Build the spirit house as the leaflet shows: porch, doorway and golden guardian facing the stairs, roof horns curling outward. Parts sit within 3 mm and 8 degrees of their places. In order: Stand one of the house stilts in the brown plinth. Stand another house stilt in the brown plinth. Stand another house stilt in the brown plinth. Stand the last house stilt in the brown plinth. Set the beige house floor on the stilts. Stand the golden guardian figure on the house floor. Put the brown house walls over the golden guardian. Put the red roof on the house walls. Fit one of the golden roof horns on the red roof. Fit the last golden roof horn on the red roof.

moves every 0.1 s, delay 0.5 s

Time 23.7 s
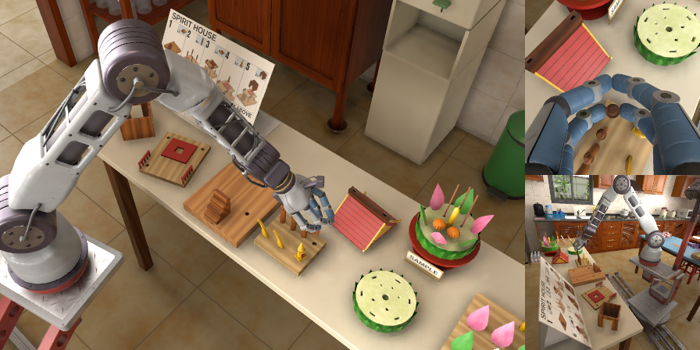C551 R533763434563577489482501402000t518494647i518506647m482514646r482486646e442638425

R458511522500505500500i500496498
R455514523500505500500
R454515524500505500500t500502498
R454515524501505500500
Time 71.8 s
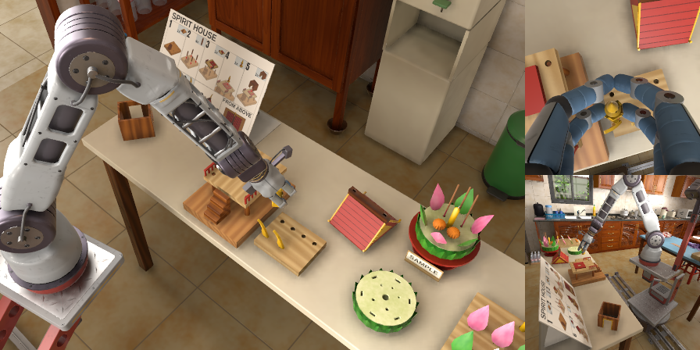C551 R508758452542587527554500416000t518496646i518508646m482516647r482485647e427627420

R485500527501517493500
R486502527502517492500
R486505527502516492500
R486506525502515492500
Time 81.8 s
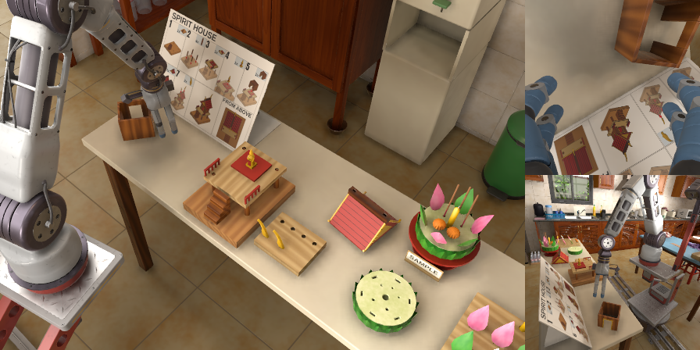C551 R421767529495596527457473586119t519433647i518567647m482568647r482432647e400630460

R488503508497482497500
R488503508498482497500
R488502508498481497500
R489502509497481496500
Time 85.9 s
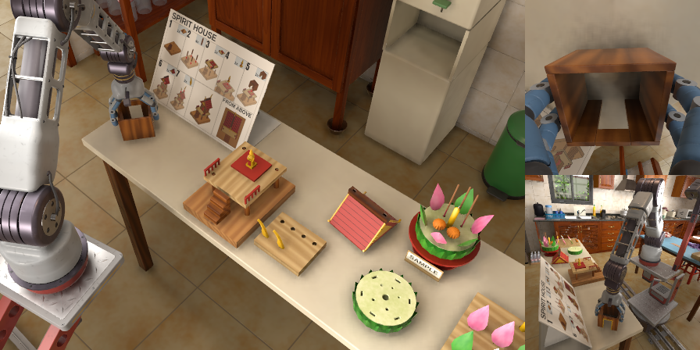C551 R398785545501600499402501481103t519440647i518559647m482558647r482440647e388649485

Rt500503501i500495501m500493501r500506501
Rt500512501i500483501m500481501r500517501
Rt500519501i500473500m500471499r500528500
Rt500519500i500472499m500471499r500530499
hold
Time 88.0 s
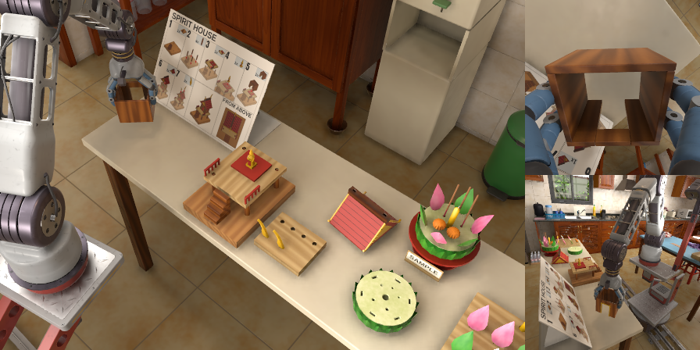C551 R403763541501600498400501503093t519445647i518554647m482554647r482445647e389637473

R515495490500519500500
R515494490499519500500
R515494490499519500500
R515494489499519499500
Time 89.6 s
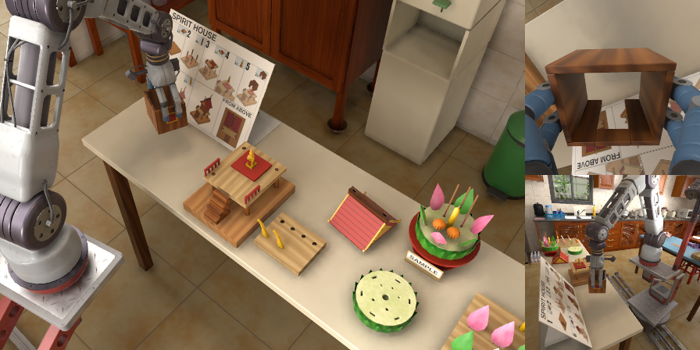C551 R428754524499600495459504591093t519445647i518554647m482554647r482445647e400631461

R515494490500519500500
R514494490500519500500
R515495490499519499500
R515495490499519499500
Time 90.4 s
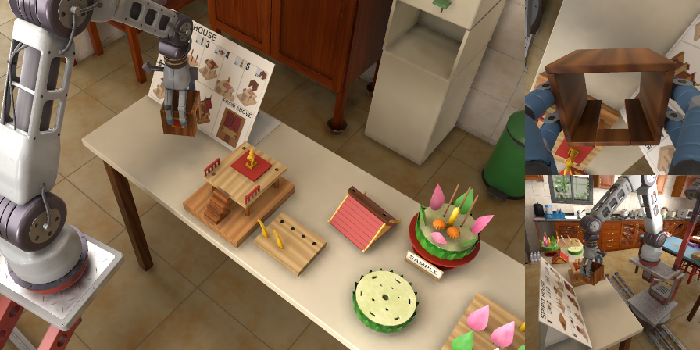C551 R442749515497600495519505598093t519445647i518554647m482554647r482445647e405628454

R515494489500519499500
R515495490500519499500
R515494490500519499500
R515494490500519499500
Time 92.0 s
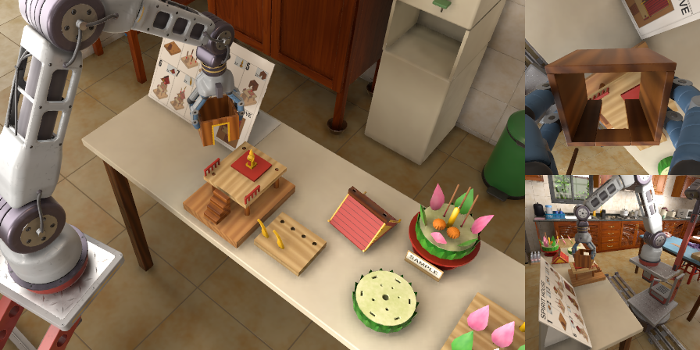C551 R467740498497600498596503526093t519445647i518554647m482554647r482445647e412626443

R515494490500518499500
R515495490500519499500
R515495490500519499500
R515495490501519499500
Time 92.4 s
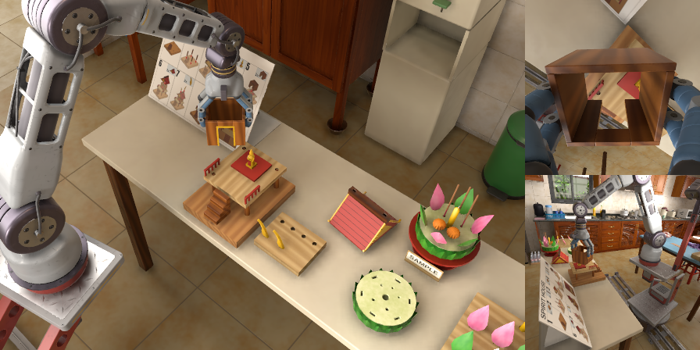C551 R473738494498600498600502498093t519445647i518554647m482554647r482445647e414626441

R515495490501519499500
R514498490501518499500
R512505491500515500500
R509518494500511500500
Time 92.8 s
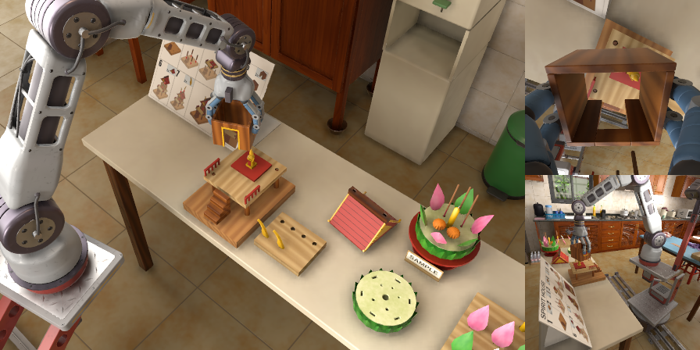C551 R479735490498600500595501470093t519445647i518554647m482554647r482445647e416626438

R507531497500507500500
R503538498
R500537499500501499500
R499528500
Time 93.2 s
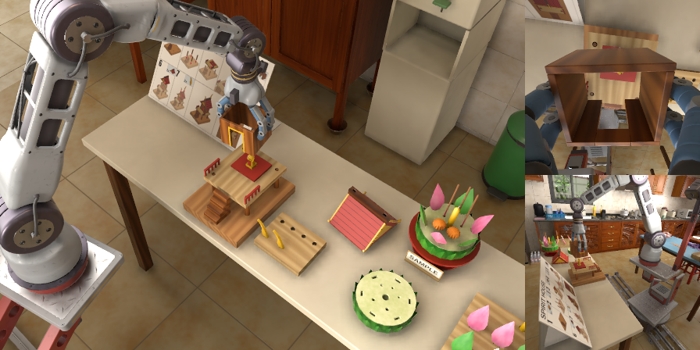C551 R486734485500600501583501444093t519445647i518554647m482554647r482445647e418626436

R500516501
R500507500
hold
hold
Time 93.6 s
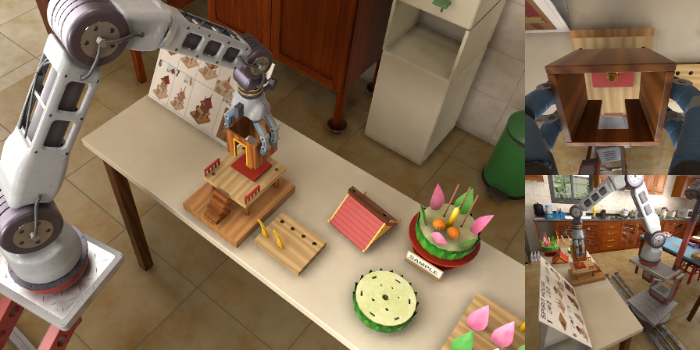C551 R489747483500600501576501435093t519445647i518554647m482554647r482445647e425631439

hold
R500500500500500501500
R501501500500500502500
R502503500500500503500
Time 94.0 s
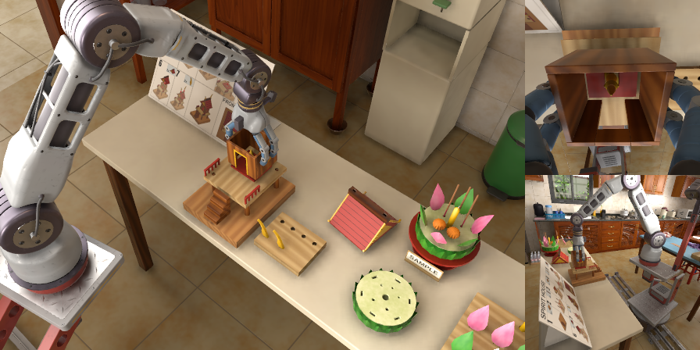C551 R489754484500600501576500435093t519445647i518554647m482554647r482445647e427632441

R502504500499500504500
R502505500499500504500
R502504500500500504500
R501503499500500503500
R500502499
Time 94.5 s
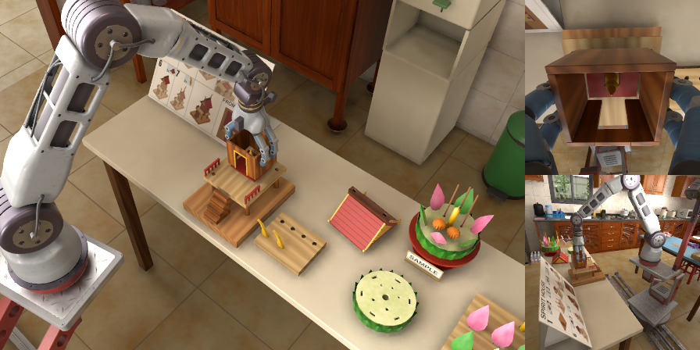C551 R489754483499600501576501435093t519445647i518554647m482554647r482445647e427633441

R499501500
R498501500
R498502500500500498500
R497503500500500496500
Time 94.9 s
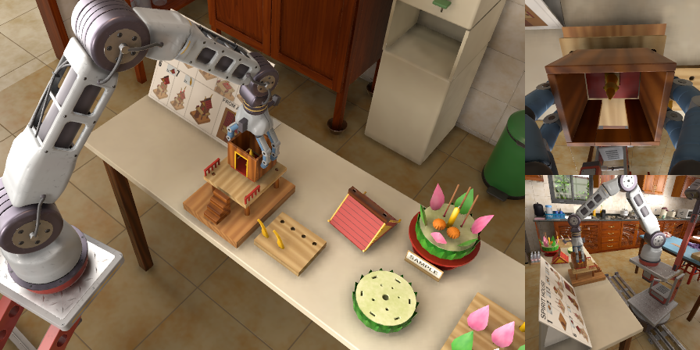C551 R489756484493600500576505435093t519445647i518554647m482554647r482445647e431635442

R498504500501500496500
R499504500501500497500
R499503500
R499501500
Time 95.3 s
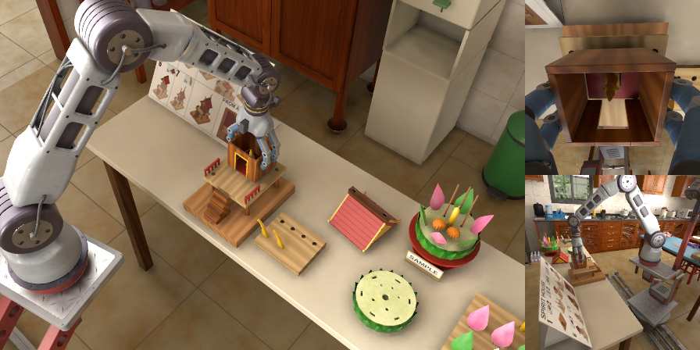C551 R489757483492600500576506435093t519445647i518554647m482554647r482445647e431636442

hold
R500501500500500500500
hold
hold
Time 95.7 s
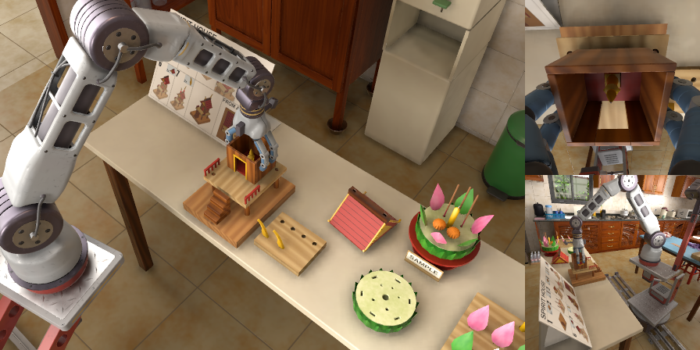C551 R488758483498600501576502435093t519445647i518554647m482554647r482445647e430635442

Rt500509501i500486501m500485501r500515501
Rt500499500i500500501m500500501r500500501
Ri500501500m500501500r500499500
hold
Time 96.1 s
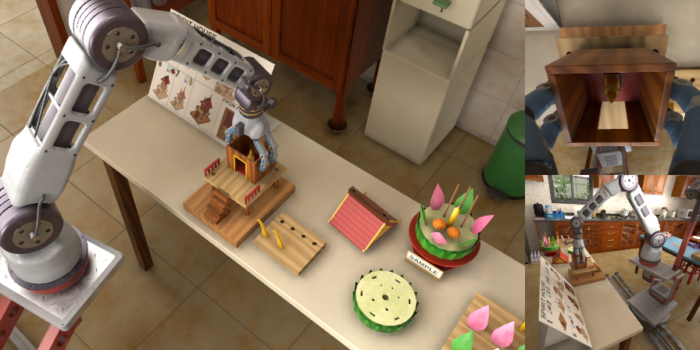C551 R488759483498600500576502435096t519444647i518556647m482556647r482444647e429635442

Rt500499500i500500499m500500499r500499500
Ri500501500m500501500
R500497500t500495500i500504500m500504500r500495500
R500492500t500492500i500509500m500508500r500492500
R500484500i500507500m500507500
R502479499500499500500
R507476497500496500500m500502500
R514478495500493500500t500507500i500499500m500498500r500501500
R523485492500488500500t500510500i500495500m500494500r500505500
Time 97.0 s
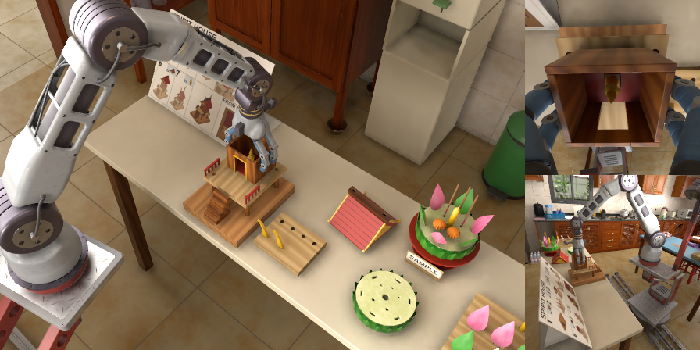C551 R488758483498600501576502435103t519440647i518559647m482559647r482440647e429634442

R530492489499484500500t500512500i500492500m500491500r500508500
R534497487499482500500t500508500i500490500m500490500r500510500
R536499486500481499500t500505500i500489500m500489500r500511500
R537500486500481499500t500503500i500489500m500489500r500511500
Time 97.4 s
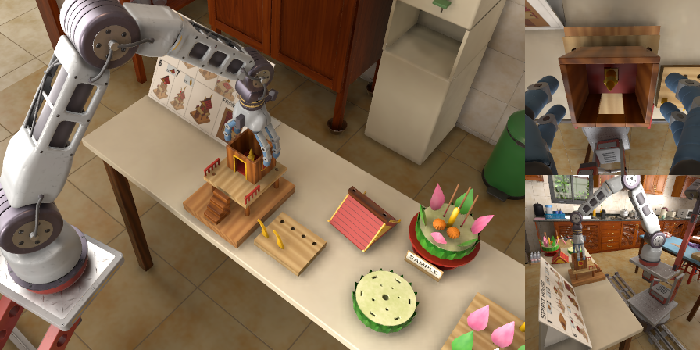C551 R490749482498600501578502438114t519434647i518565647m482565647r482435647e427632439

R536500486500481500500t500504500i500489500m500489500r500511500
R536501486499481500500t500505500i500489500m500489500r500511500
R536500486499481499500t500507500i500489500m500488500r500511500
R536500486500481499500t500508500i500488500m500488500r500511500
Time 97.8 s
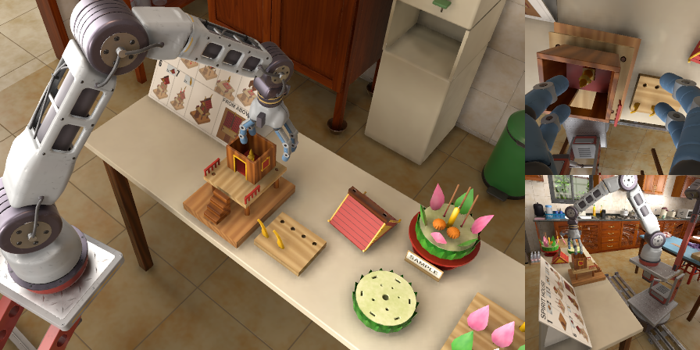C551 R501746478498600500589502455095t519447647i518557647m482556647r482442647e432634438

R536500486500481499500t500508500i500488500m500488500r500512500
R536501486500480500500t500508500i500488500m500488500r500512500
R536500486500480500500t500509500i500489500m500490500r500512500
R537500486500481499500t500510500i500494500m500495500r500506500
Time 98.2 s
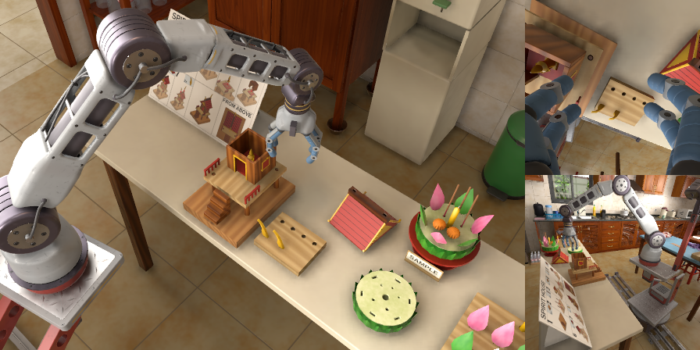C551 R519746472498600499599502485074t519452647i518542647m482542647r482457647e444643436

R536500486500481499500t500510500i500496500m500496500r500505500
R536500487500481499500t500506500m500498500
R536500487499481499500t500506500
R535500487499482500500t500503499i500496499m500496499r500504499
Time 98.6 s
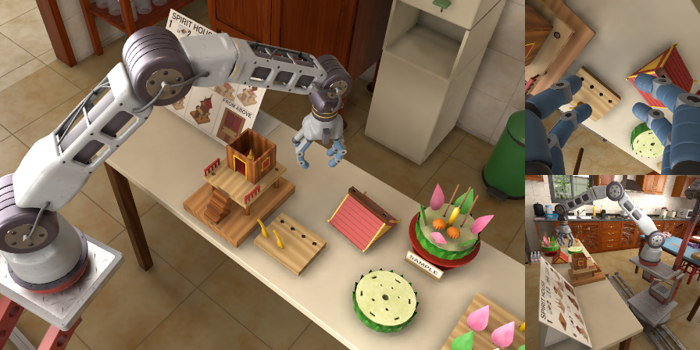C551 R533746466498600499599502511053t519461647i518530647m482529647r482469647e451650434

R532501488500483500500t500508498i500489497m500490497r500511497
R526505489500486499500t500502500i500500499m500501500r500500499
R520510492500489499500i500503501r500497501
R513523495500493500500
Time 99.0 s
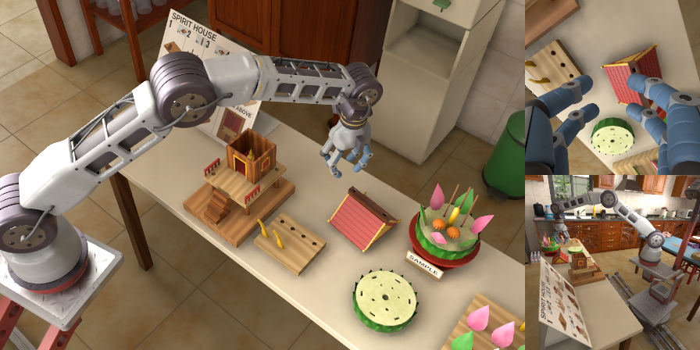C551 R550746460499600499591501542034t519473647i518523647m482523647r482477647e463666432

R508535498500496500500r500497501
R503541499i500501500
R501540500
R500530500
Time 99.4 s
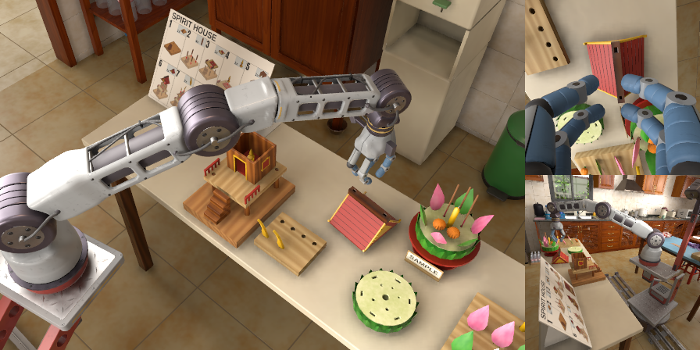C551 R563747455500600499579501562024t519479646i518518645m482519646r482482645e472684430

R500519501
R500508500
hold
R500500500
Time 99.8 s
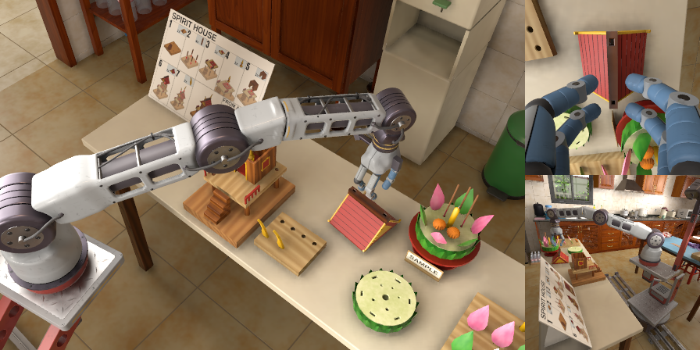C551 R565762454499600499575501566029t519478647i518522647m482523647r482478647e474692430

hold
R500501500
R500503500
R500506500t500502500i500498500m500498500r500502500
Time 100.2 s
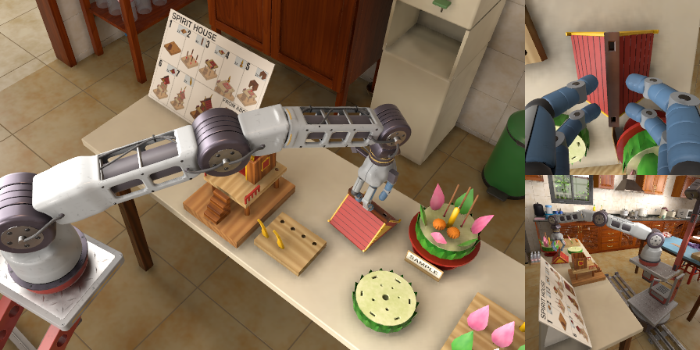C551 R565769454500600499575501566029t519478647i518522647m482523647r482478647e475693431

R501512500500500501500t500501500i500499500m500499500
R501516500t500507498i500490497m500491497r500510497
R501515500t500502500i500499500m500499500r500502500
R500510500t500502499i500497499m500498499r500503499
R501507500t500508497i500489496m500489496r500512496
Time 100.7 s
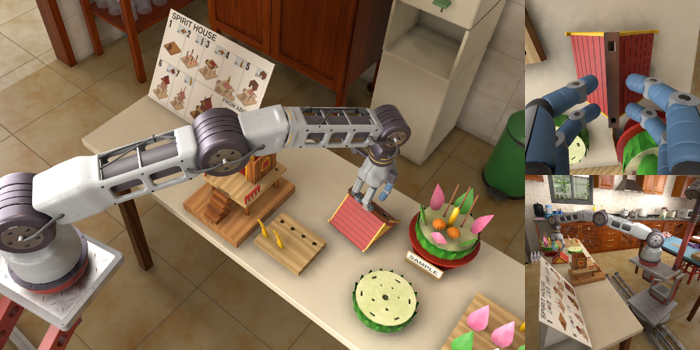C551 R565770454500600499575501566029t519478647i518522647m482523647r482478647e475693431

Rt500500501i500501501m500501501r500499501
Rt500501500i500498500m500498500r500503499
Rm500500501r500502500
Rt500510496i500485494m500485495r500516494
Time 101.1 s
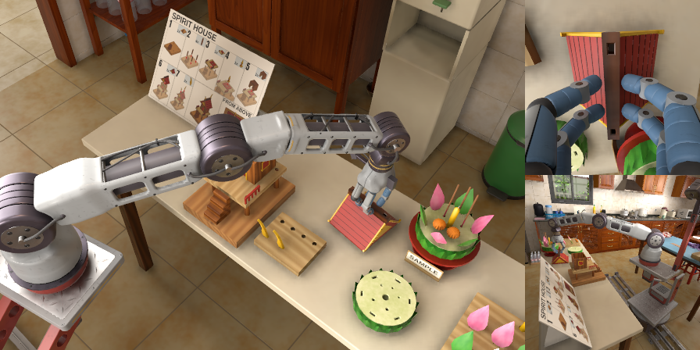C551 R566776454499600499575502566020t519482646i518518646m482518645r482483646e476698431

Rt500518492i500475488m500475488r500526487
Rt500519491i500472486m500472486r500529485
hold
hold
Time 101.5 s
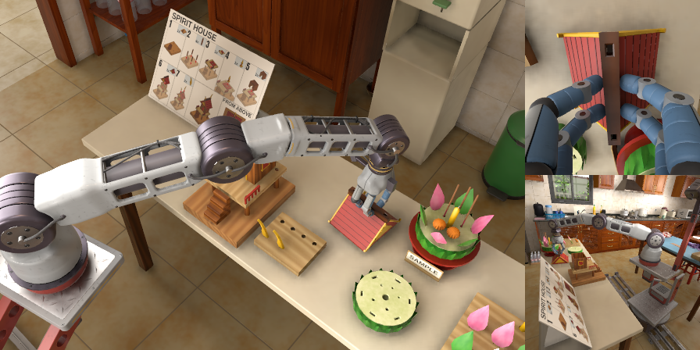C551 R566777454499600499575502566014t518484645i518515645m482516645r482486645e476699431

R500499500i500474486
R500496500
R499492500500501501500
R497483502501502500500
R494476503501504500500
R486466506500507500500
R480463508500511500500
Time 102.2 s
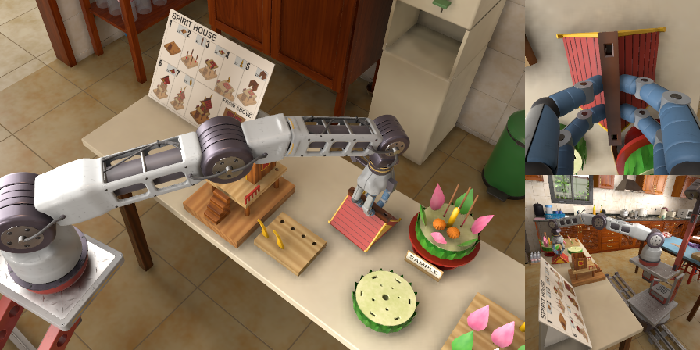C551 R566777454499600499575502566010t518486645i518512645m482514645r482488645e476699431

R473457510500514500500
R470458511500516501500
R467459513500517501500
R467460513500517500500
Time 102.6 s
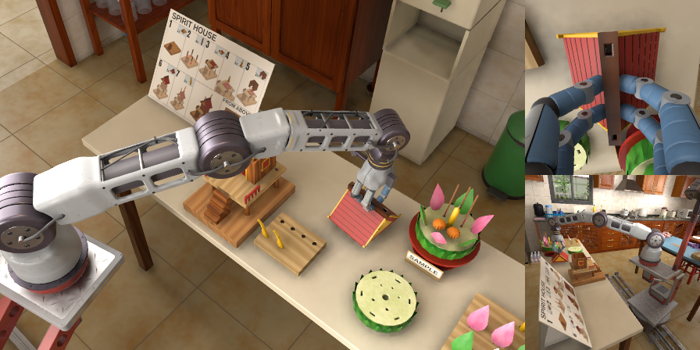C551 R564769454498600500578501562010t518486645i518512645m482514645r482488645e474689431

R466462512500518500500
R465465513500518500500
R465468513501518501500
R465470513501518501500
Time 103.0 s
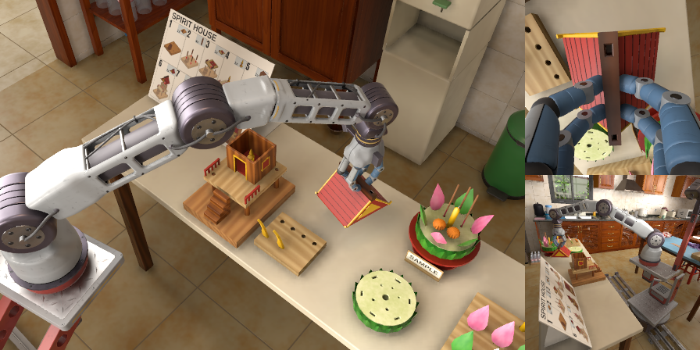C551 R554754458498600500588502547010t518486645i518512645m482514645r482488645e466671432

R466474513500518501500
R466477513500518500500
R465481513500518500500
R465484513500519501500
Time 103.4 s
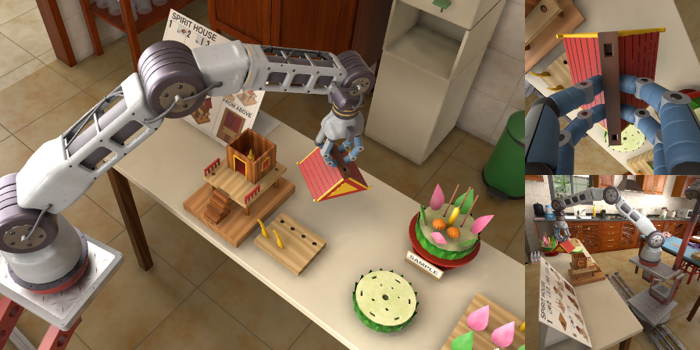C551 R537737465499600500598501519010t518486645i518512645m482513645r482488645e450649433

R466488514500519501500
R466490513500518500500
R465493513501518500500
R466497513501518501500
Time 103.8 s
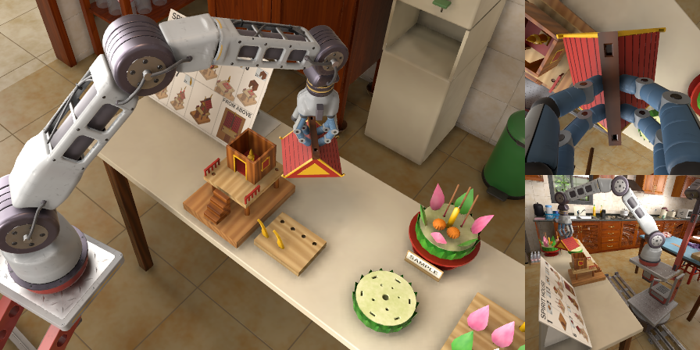C551 R523726470499600501600501492010t518486645i518512645m482513645r482488645e438637433

R466500513500518501500
R467503513500517500500
R472507510500515500500
R479509508500512500500
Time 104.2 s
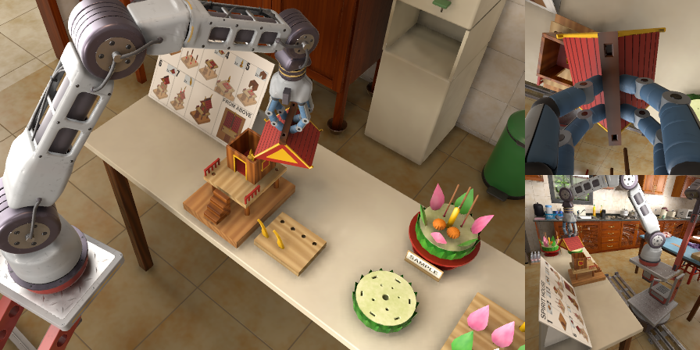C551 R508721476499600501594501465010t518486645i518512645m482513645r482488645e427630433

R487509505500507501500
R494506502501503500500
R498504501
R499500500500500500500
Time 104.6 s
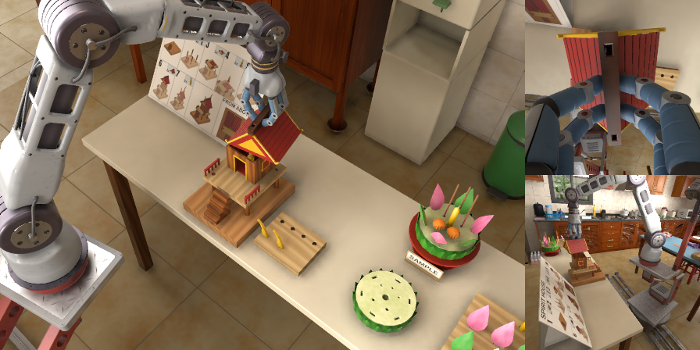C551 R495722481499600501583501445010t518486645i518512645m482513645r482488645e420626433

R500499500
hold
hold
R500500500
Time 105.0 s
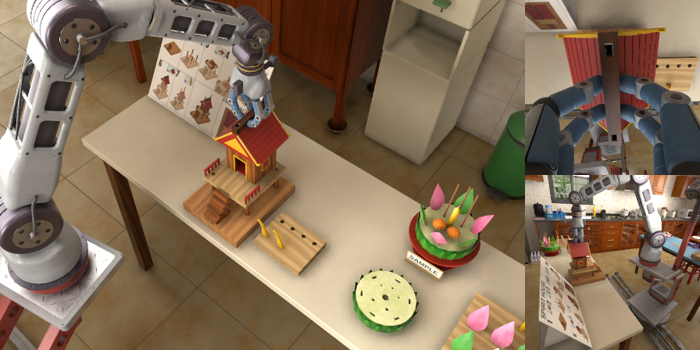C551 R489726483499600502576502435010t518486645i518512645m482513645r482488645e417625434

R500501500500501501500
R500502500499502501500
R500503500
R499504500499501500500
R500505500
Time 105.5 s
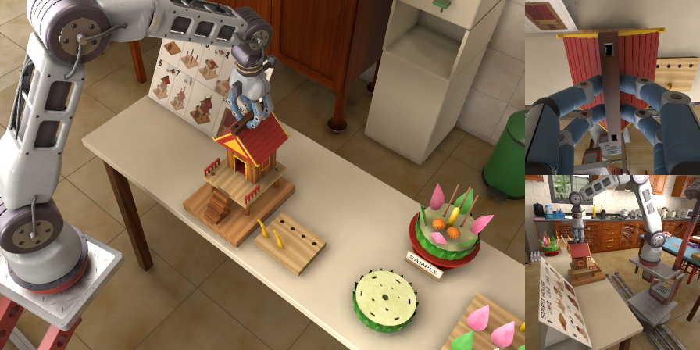C551 R488726483499600501576502435010t518486645i518512645m482513645r482488645e417625434

R500505500500501500500
R500505500
R500504500
R500504500
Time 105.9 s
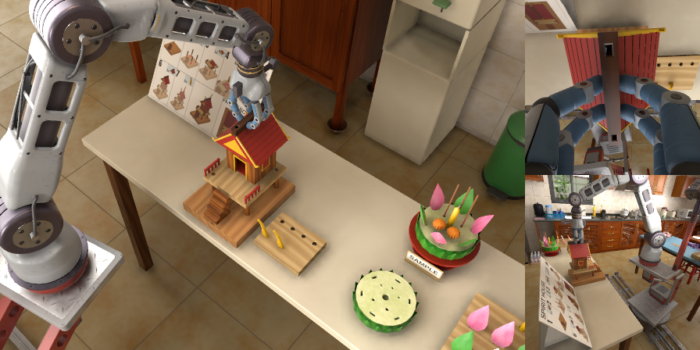C551 R488728483498600500575502433010t518486645i518512645m482513645r482488645e418625435

R500503500
hold
R500500500
hold
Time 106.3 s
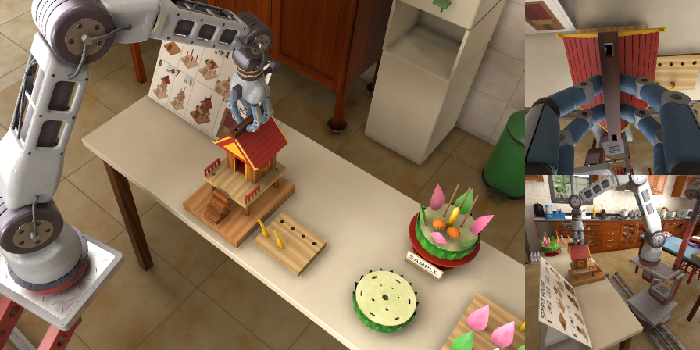C551 R488730483498600500574501432010t518486645i518512645m482513645r482488645e419626435

hold
R500501500t500509496i500486494m500486494r500515493
Rt500499500i500499500m500499500r500501500
Ri500501500m500501500r500499500
hold
Rt500500499i500501500
Rt500499500m500501500r500499500
R500497500t500498500i500501500
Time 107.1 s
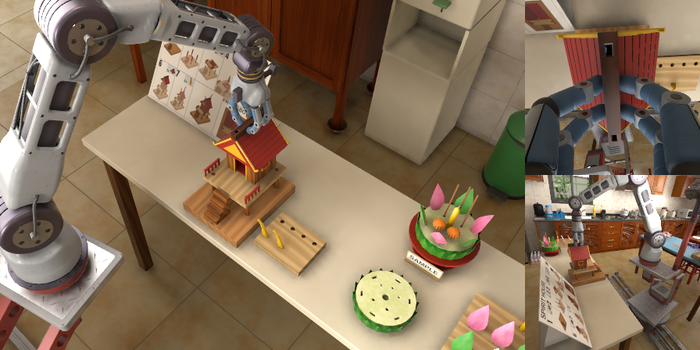C551 R488731483498600500574501432011t518485645i518513645m482514645r482487645e419626435

R500492500m500501500
R500481500
R500472500t500498501i500503501m500502501r500497501
R500462499500499500500t500499501i500499500m500499500r500501500
R500458498500498500500t500504499i500492498m500492498r500508497
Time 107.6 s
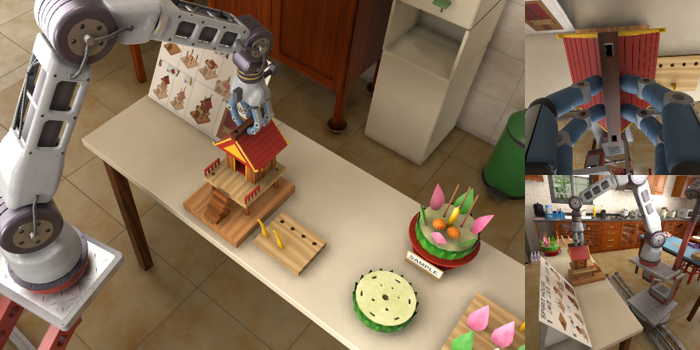C551 R488731483498600500574501432016t518483645i518515645m482516645r482485646e419626435

R500464495501494500500t500501501i500501501m500501501r500499501
R501476491501490499500t500503499i500496499m500496499r500504499
R502490487501486499500t500498501i500506502m500505502r500494502
R502500485502483499500
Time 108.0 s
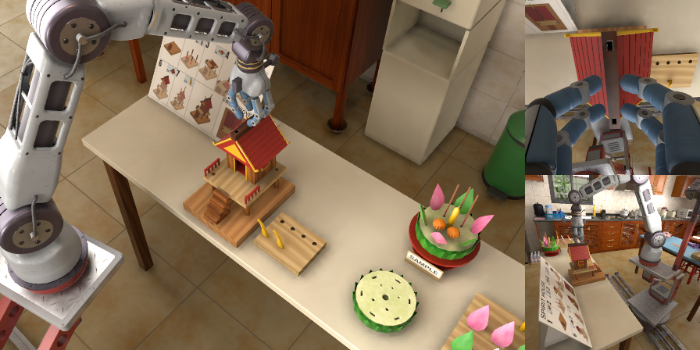C551 R488720483498600500574501433019t518481646i518517646m482517646r482483646e416624433

R502505484503482499500t500498501
R502505483503481498500
R503506483502481498500
R502506483502481499500
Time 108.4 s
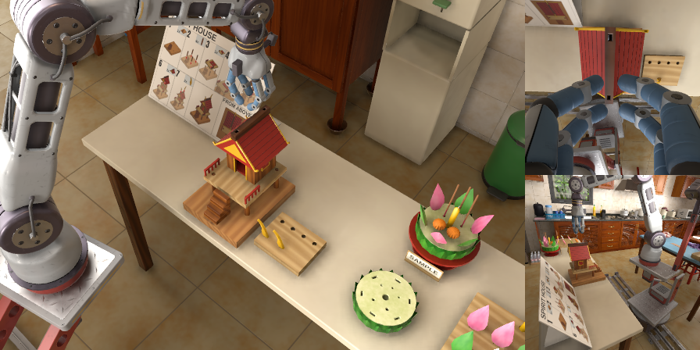C551 R489709480499600502583502444013t518484645i518513645m482514645r482487645e412621429

R502506483503481500500
R503505484503481499500
R503506483503481499500
R502506483503481500500
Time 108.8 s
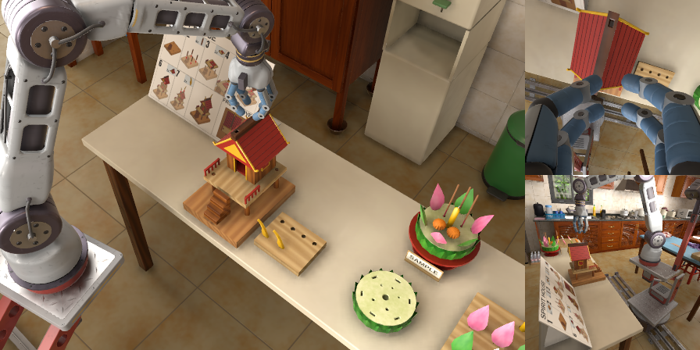C551 R490711474500600506594502466020t518482646i518518647m482518647r482482646e411620426

R503506483503481500500
R503506484503481500500
R503505483502481500500
R503505484502481501500
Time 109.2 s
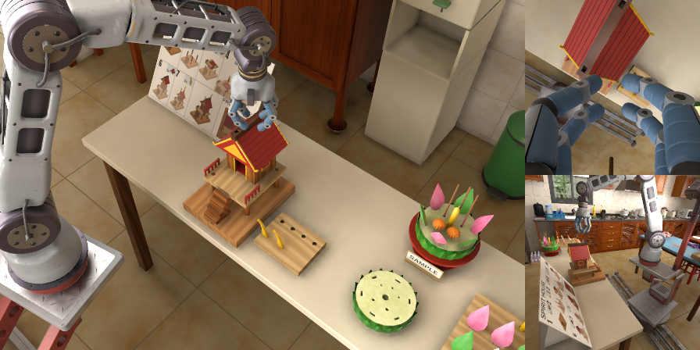C551 R491713466499599511600501497020t518482646i518518647m482518647r482482647e410619422

R503506483503481501500
R503506483503481501500
R502506484502481502500
R503507484502481502500
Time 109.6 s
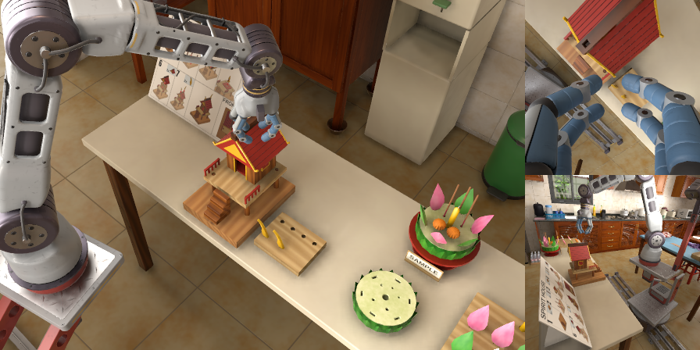C551 R492716459495599514597501525020t518482646i518518647m482518647r482482647e412619419

R503506484502481502500
R503508484502482502500
R503517488502485501500
R502526490501488501500
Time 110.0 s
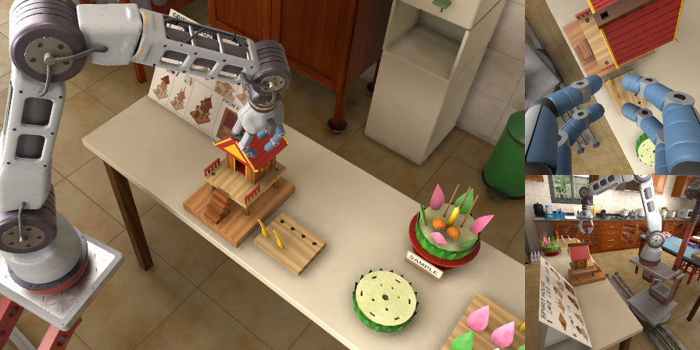C551 R493718452489598516586501551020t518482646i518518647m482518647r482482647e415621417

R501539495500493501500
R501548498500497500500
R501554499500499500500
R500556500
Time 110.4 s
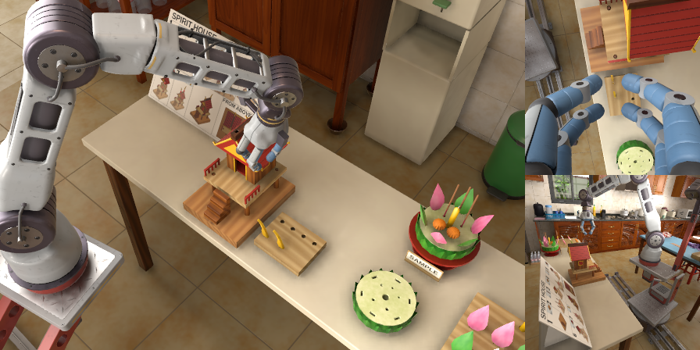C551 R494721446483597516571501570020t518482646i518518647m482518647r482482647e419622416

R500556500
R500555500
R500552500
R500547500
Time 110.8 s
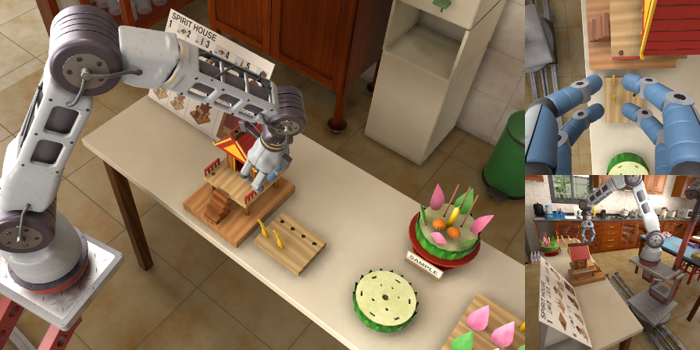C551 R494739444480597515565501576020t518482646i518518647m482518647r482482647e427626417

R500535500
R500523500
R500511500
hold
